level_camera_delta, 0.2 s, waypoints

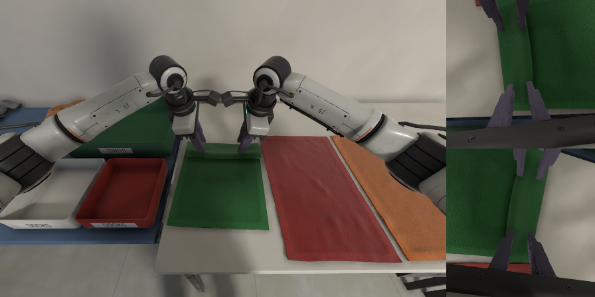R 61 408 416, -15 97 21, 0 -21 98, 29. L -71 407 416, 16 97 20, 0 20 -98, 26. Base. Head 0 46. Camera 1285, 0 72 70, 100 0 0

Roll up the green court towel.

R500502490499500500500 L500503490499500500500 B500500500 E500500
